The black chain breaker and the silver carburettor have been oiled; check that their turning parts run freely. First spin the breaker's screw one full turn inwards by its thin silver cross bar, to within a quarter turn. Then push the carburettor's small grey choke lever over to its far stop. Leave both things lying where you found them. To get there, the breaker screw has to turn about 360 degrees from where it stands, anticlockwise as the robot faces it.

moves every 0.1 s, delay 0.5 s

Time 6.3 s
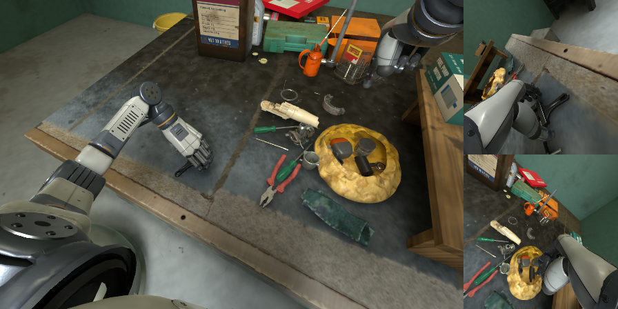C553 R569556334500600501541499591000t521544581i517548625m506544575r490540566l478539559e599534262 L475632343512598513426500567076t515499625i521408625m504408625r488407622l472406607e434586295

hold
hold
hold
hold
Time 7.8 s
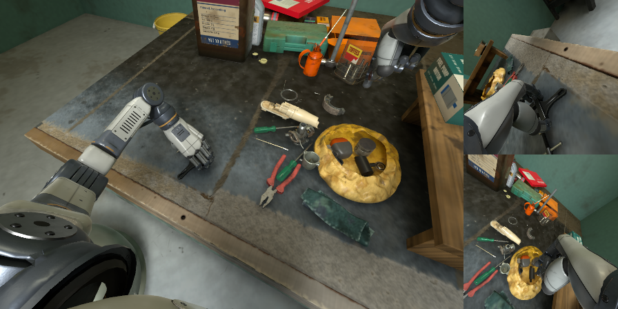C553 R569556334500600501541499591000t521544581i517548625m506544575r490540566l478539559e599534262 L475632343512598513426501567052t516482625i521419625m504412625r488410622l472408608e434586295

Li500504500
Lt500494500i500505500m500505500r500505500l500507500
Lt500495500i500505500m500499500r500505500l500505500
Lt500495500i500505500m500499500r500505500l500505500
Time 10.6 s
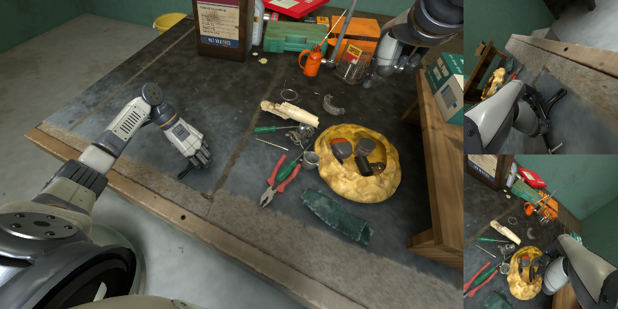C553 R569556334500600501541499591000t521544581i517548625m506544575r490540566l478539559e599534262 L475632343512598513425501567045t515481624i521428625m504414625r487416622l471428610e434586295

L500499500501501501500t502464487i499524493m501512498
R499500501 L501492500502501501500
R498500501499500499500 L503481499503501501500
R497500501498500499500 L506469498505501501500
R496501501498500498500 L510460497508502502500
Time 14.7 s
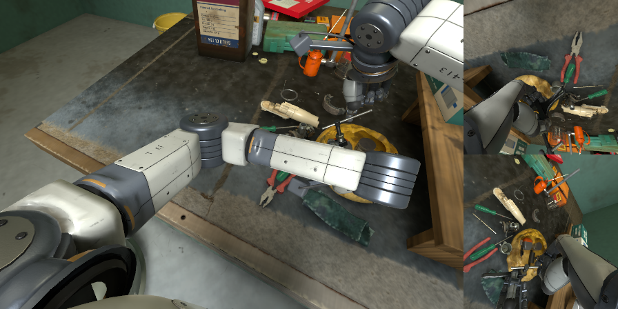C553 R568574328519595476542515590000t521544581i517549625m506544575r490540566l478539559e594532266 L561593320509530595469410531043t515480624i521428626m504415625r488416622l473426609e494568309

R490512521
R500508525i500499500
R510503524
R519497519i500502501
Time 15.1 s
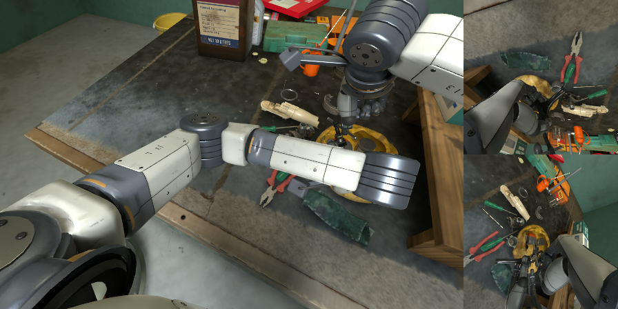C553 R560576322519595475541515590000t521544581i517549624m506544575r490540566l478539559e592531268 L561593320509529595469410531043t516480624i521428626m504415625r488417622l473426609e494568309

R523491509i499504501
R523488499i499504501
R518488491i499504501
R512490488
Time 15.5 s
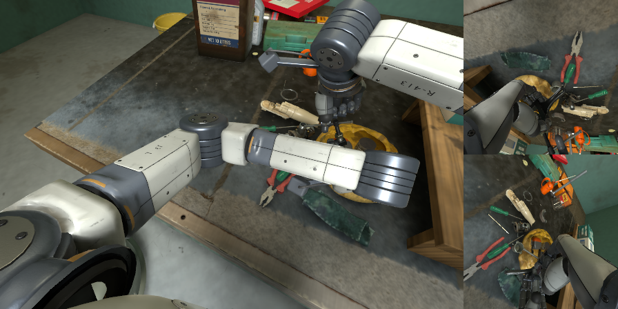C553 R557580331519595475541516590000t521544581i518543623m506544575r490540566l478539559e586532272 L561593320509530595469410531043t515480624i521428626m504415625r488416622l473426609e494568309

R504491491i499504501 Lt504464488m501512498r500506499
R499489496i499504501
R493484502i499505501
R490480506i499504501
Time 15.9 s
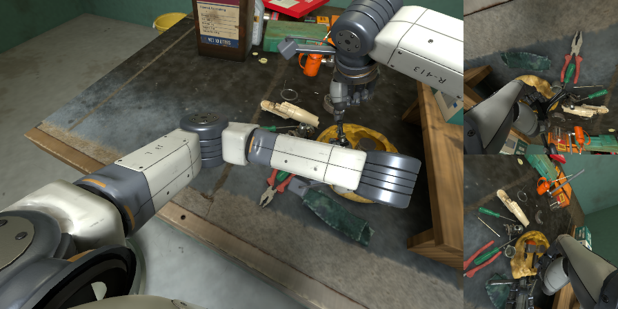C553 R566576333518595475541516590000t521544580i518545624m506544575r490540566l478539559e590530269 L561593320509530595470410531043t513480624i521429626m504415625r488416622l473426609e494568309

R489480507
R491484506i500502501 Lt504464487i499523493
R495491503
hold
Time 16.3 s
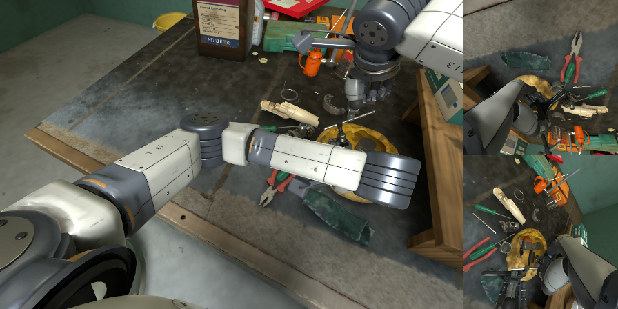C553 R567572330519595475541515590000t521544580i517547624m506544575r490540566l478539559e591527268 L561593320509529595469410531043t514480624i521429626m504415625r488416621l473426609e494568309

Ri499500500
Ri500499500
R500501501 L499500501
R501504503502501501500 L493501502498499499500
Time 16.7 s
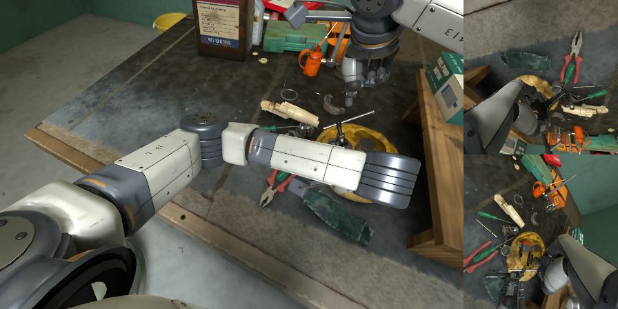C553 R563564333518595475541516590000t521544580i517547624m506544575r490540566l478539559e586524270 L561593320509529595469410531043t514480624i521429626m504415625r488416621l473426609e494568309

R501507505503501502500 L485502504495499498500
R502511508505502504500 L475503508491498498500e471498513
R502515511508504505500 L465505511487497497500e460496515
R503520513509505506500 L458506513484496496500
R503523515510506507500 L455508513483495496500
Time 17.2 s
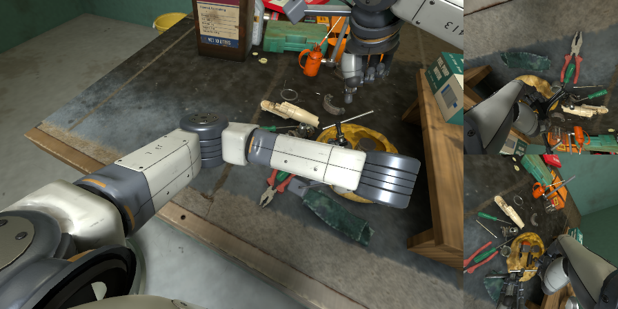C553 R563564333518595475541515590000t521544580i517548624m506544575r490540566l478539559e586524270 L560593321509530595469410531043t515480624i521429626m504415625r487416621l473426609e493568309

R503523515511506507500 L455508514483495496500
R503523516511505507500 L453507515483496496500
R503524516511505507500 L453507515484496496500
R503524516511506508500 L453508515484495496500
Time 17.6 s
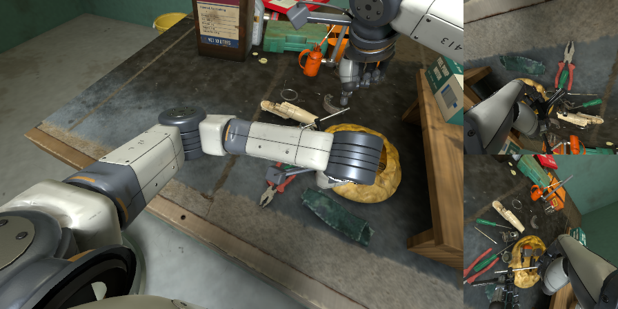C553 R564570338511598484545510589000t521544580i517548624m506544575r490540566l478539559e589529269 L548596324508544589464417544043t515480624i521429626m504415625r487416621l473426609e476568314

R503523515511506508500 L454508515483495497500e454499486
R503523516511506507500 L453508515483496497500e458499483
R503524516511506507500 L453508515483496496500e461494483
R503524516511506507500 L453508516484495496500e465490484
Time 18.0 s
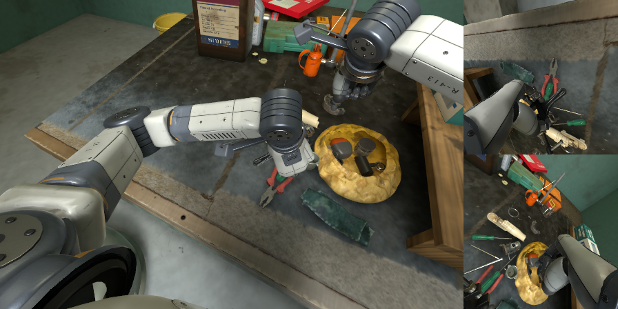C553 R565581345500600499551501586000t521544580i517548624m506544575r490540566l478539559e592537268 L528600329506565576456434561043t515480624i521429626m504415625r487416621l473426609e452570313

R503526515511506507500 L452509516484495497500e472490485
R503527515511505507500 L453510515483496497500e479491488
R502529511508504505500 L455513514483496496500
R501531507505502503500 L459517513484496496500
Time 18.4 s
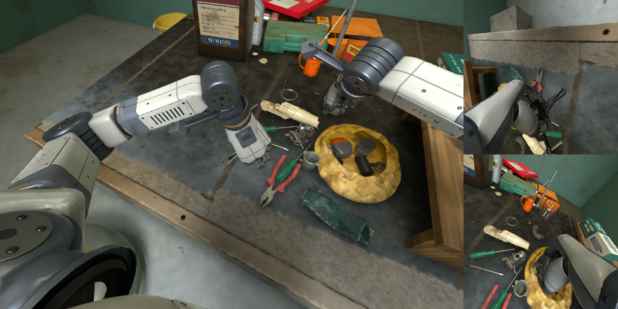C553 R566591353490598515559494581000t521544580i517548624m506544575r490540566l478539559e594545267 L507604335506582557449453572043t515480624i521429626m504415625r487416621l473426609e433569306

R500529503503501501500 L468526510486496498500
R500528500 L477535508489497498500
R500522500 L486538504491498499500
R500515500 L492534503493498499500
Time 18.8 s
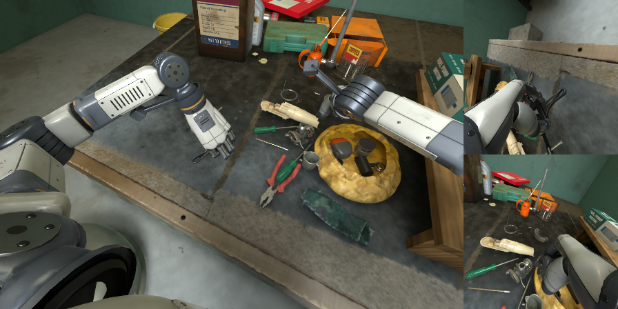C553 R567602360482593531566488574000t521544580i517548624m506544575r490540566l478539559e593555267 L487609341509593535441476577043t515480624i521429626m504415625r487416621l473426609e423565301

R500507500 L496526502496499500500
L498517501t503472492i499518495m501509498r500504500
L499507500500500500500t501490499i500506499m500503500r500501500
L499502500t500501500i500499500m500499500r500499500l500499500
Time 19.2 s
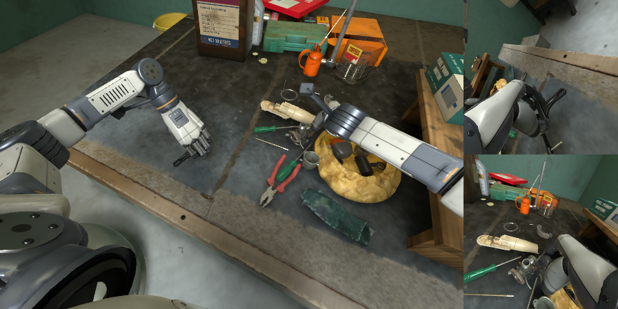C553 R567614361481592534567487573000t521544580i517548624m506544575r490540566l478539559e591561267 L475622344513598517437495577043t515480624i521429626m504415625r487416621l473426609e426569301

Lt499503500i500497500m500496500r500496500l500496500
Lt500504499i500494500m500494500r500494500l500494500
Lt500518499i500478499m500483500r500484500l500485500
Lt500518500i500474499m500487500r500488500l500485499
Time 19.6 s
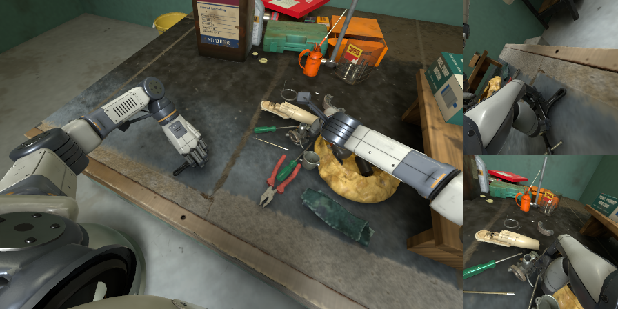C553 R567617361481592534567487573000t521544580i517548624m506544575r490540566l478539559e590562267 L473632344514598511436500576044t516481624i521429626m504415625r487417621l473426609e429572302

Lt500512500i500475497m500495499r500495500
Lt500502500i500492499m500505500r500504500l500495498
Li500504501m500508500r500505500
Li500508501
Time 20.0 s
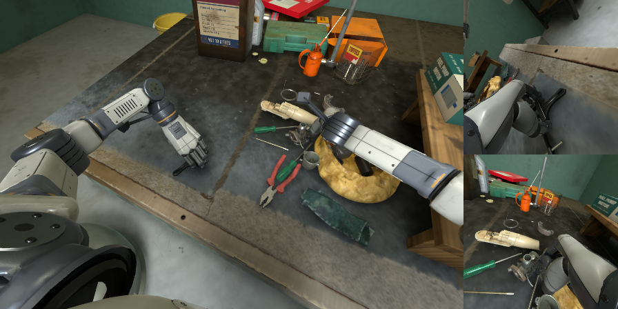C553 R567617361481592534567487573000t521544580i517548624m506544575r490540566l478539559e590562267 L473632344514598511435500576052t515485624i521425626m504410625r487412621l473421610e429572302

Li500506501
hold
hold
Li500501500
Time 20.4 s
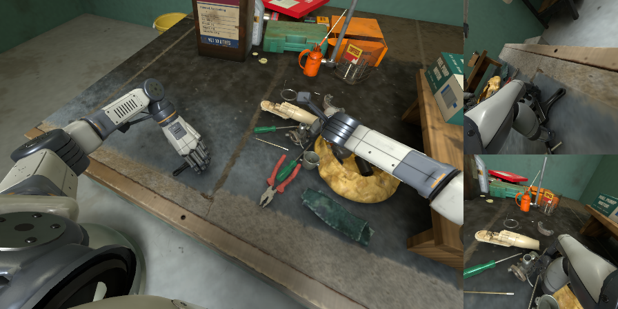C553 R567617361481592534567487573000t521544580i517548624m506544575r490540566l478539559e590562267 L473632344514598511436500576083t515499624i521400624m504403625r487405622l472407608e429573302

hold
L500499500
L500493500
L500484500
L500474500
L499465498
L496460493
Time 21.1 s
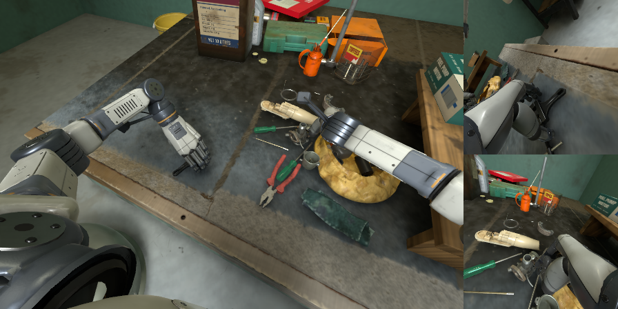C553 R567617361481592534567487573000t521544580i517548624m506544575r490540566l478539559e590562267 L473632344514598511436500576076t515499624i521408625m504407625r487407622l472406607e429572302

L492458489
L490460486
L489465485
L491475488
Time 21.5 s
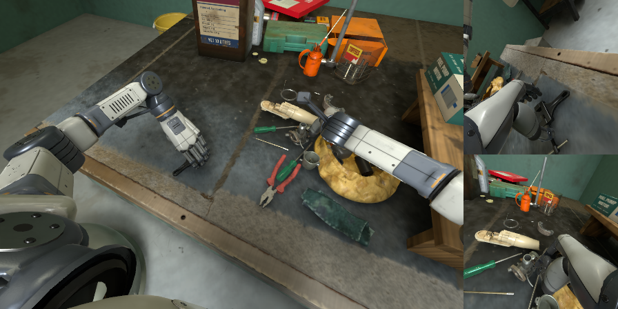C553 R567617361481592534567487573000t521544580i517548624m506544575r490540566l478539559e590562267 L473623344514598512436500576076t515499624i521408625m504407625r487407622l472406607e426569301

L494483492e491488495
L497491496
R500500500
hold
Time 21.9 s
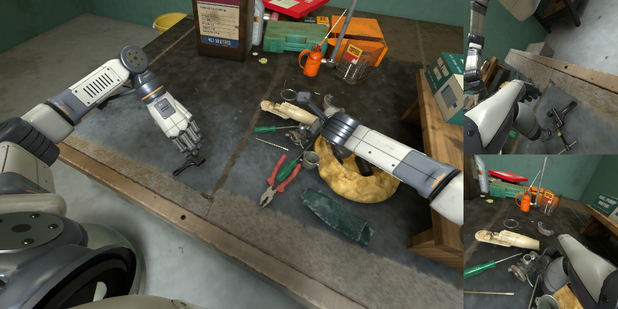C553 R567617361481592534567487573000t521544580i517548624m506544575r490540566l478539559e590562267 L470606339513598512436499577076t515499624i521408625m504407625r487407622l472406607e418561298

hold
R499503501
R499506503
R499510503
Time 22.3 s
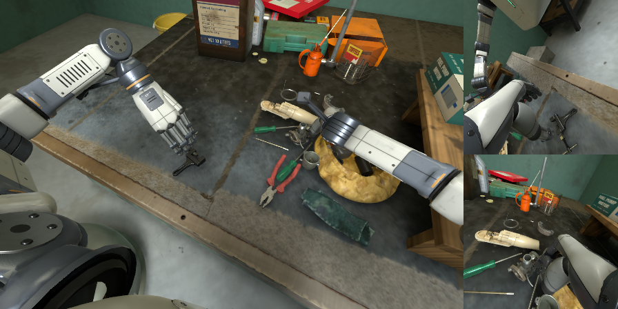C553 R567617361481592534567487573000t521544580i517548624m506544575r490540566l478539559e590562267 L467599336513598512436500577076t515499624i521408625m504407625r487407622l472406607e416558296

R499511503
R499511502
R499509502
R501507501
R502503502
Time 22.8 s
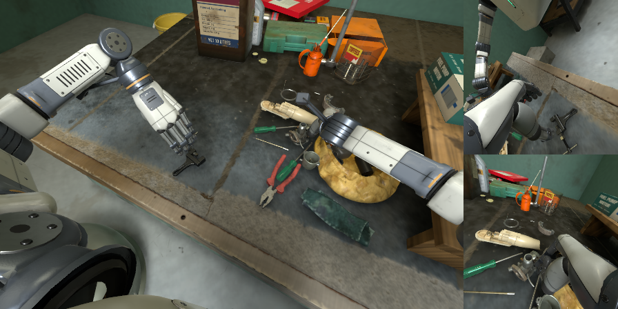C553 R567619362481592534567487573000t521544580i517548624m506544575r490540566l478539559e589563268 L467599336513598511436500577076t515499624i521408625m504407625r487407622l472406607e416558296

R504500502
R504498502
R504496502
R504496502
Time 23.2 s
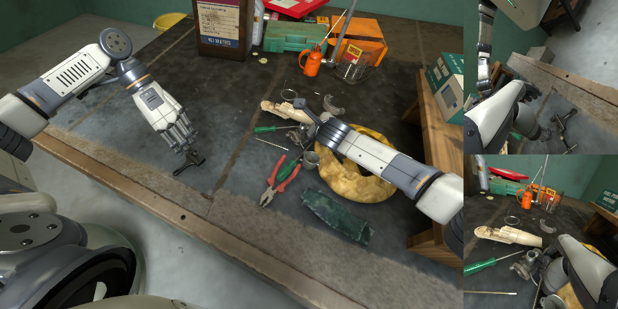C553 R566623363481592534567487573000t521544580i518547624m506544575r490540566l478539559e587565268 L467599336513598511436500577076t515499624i521408625m504407625r487407622l472406607e416558296

R505498503
R506500503
R505500503i499502500
R505501502
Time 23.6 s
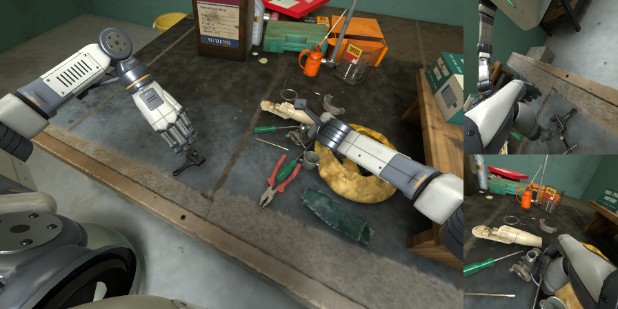C553 R568623363481592534567487573000t521544580i518547624m506544575r490540566l478539559e587564268 L467599336513598511436500577076t515499624i521408625m504407625r487407622l472406607e416558296

R505503502i499503501
R504504501
R502504500i498506502
R502504500i499503501
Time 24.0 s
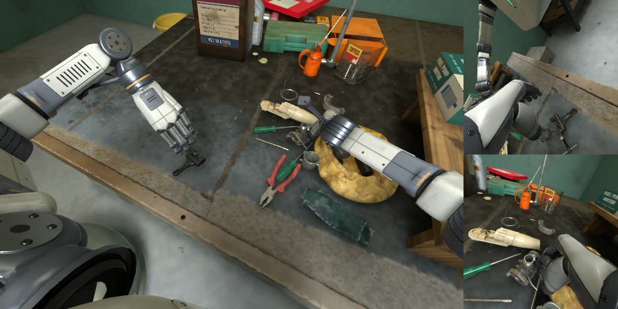C553 R570622365481592534567487573000t521544580i518546624m506544575r490540566l478539559e587564269 L467599336513598511436500577076t515499624i521408625m504407625r487407622l472406607e416558296

Ri499502501
Ri499503501
Ri499502500
hold
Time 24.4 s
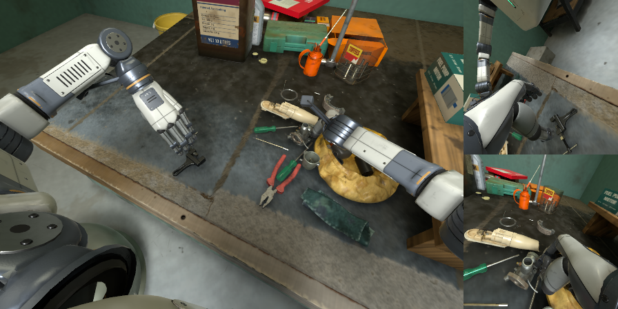C553 R571623365481592534567487573000t521544580i517548624m506544575r490540566l478539559e586564269 L467599336513598511436500577076t515499624i521408625m504407625r487407622l472406607e416558296

R500502499
R500494499
R500484499i499504501
R500470496
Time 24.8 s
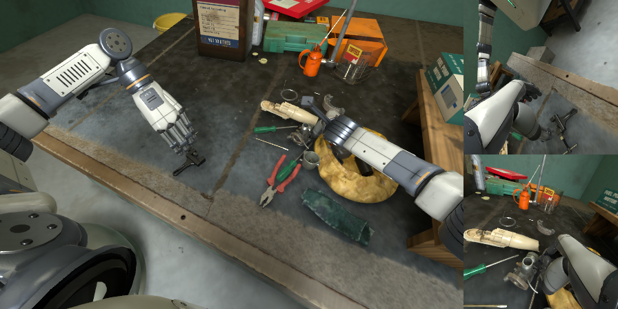C553 R572623366481592535567487573000t521544580i517547624m506544575r490540566l478539559e586564269 L467599336513598511436500577076t515499624i521408625m504407625r487407622l472406607e416558296

R500461491i500502501
R502459480
R502460470
R503465467
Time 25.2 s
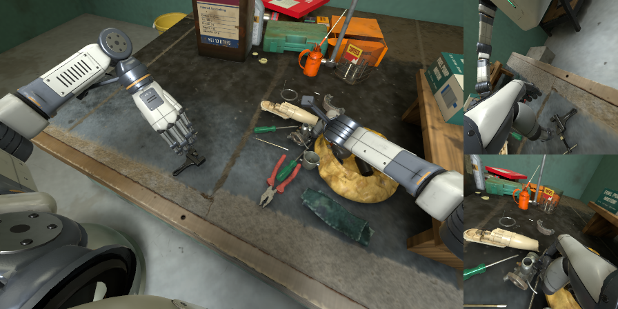C553 R572622365481592534567487573000t521544580i517546624m506544575r490540566l478539559e587563269 L467600336513598511436500577076t515499624i521408625m504407625r487407622l472406607e416558296

R502468468
R502476475
R501483483
R501492491
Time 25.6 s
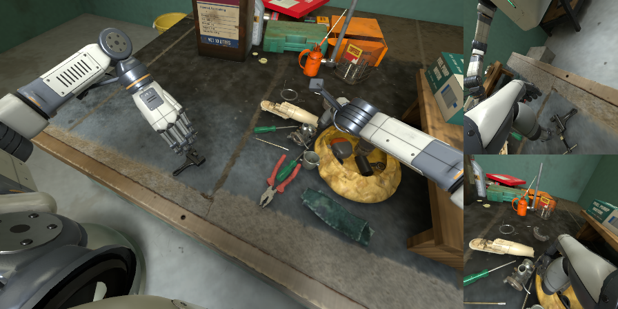C553 R572605359481592535567486573000t521544580i518548625m506544575r490540566l478539559e597554263 L467599336513598511436500577076t515499624i521408625m504407625r487407622l472406607e416558296

R500497497
hold
hold
hold
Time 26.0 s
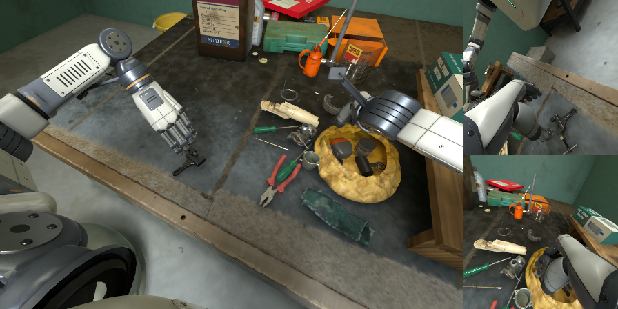C553 R573593347481592535567486573000t521544580i517548625m506544575r490540566l478539559e605549255 L467599336513598511436500577076t515499624i521408625m504407625r487407622l472406607e416558296

hold
hold
hold
hold
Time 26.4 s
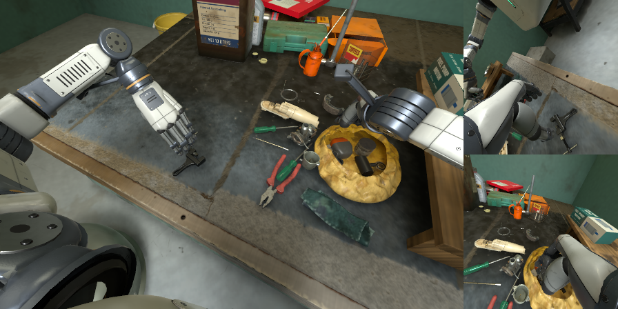C553 R573592345481592535567487573000t521544580i517548625m506544575r490540566l478539559e605549254 L467599336513598511436500577076t515499624i521408625m504407625r487407622l472406607e416558296

hold
hold
hold
hold
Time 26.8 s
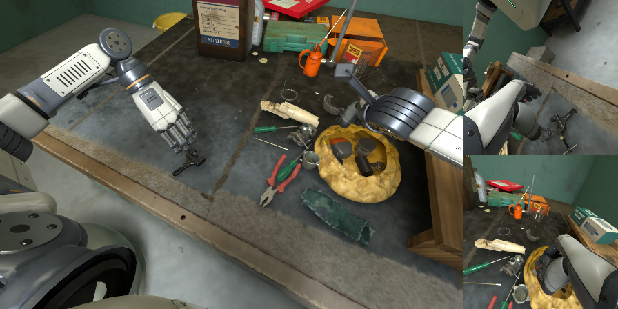C553 R573592345481592535567487573000t521544580i517548625m506544575r490540566l478539559e605549255 L467599336513598511436500577076t515499624i521408625m504407625r487407622l472406607e416558296

hold
hold
hold
hold
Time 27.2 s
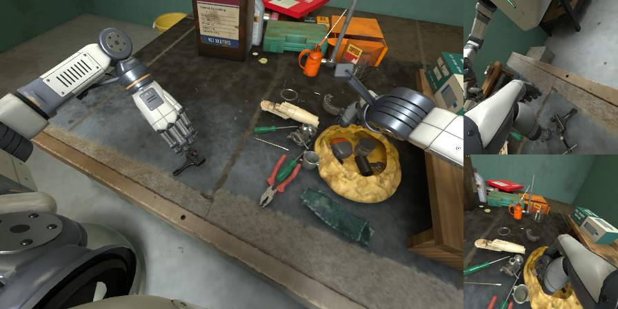C553 R573592345481592535567487573000t521544580i517548625m506544575r490540566l478539559e605549255 L467599336513598511436500577076t515499624i521408625m504407625r487407622l472406607e416558296

done
